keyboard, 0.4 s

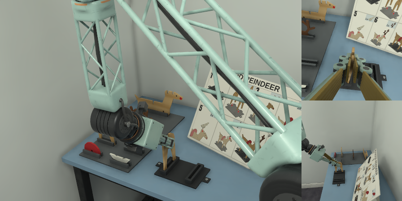R -1 738 1076, 41 66 62, 83 0 -55, 5. Camera 845, -4 47 88, 100 8 0

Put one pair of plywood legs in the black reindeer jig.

> f9 x5
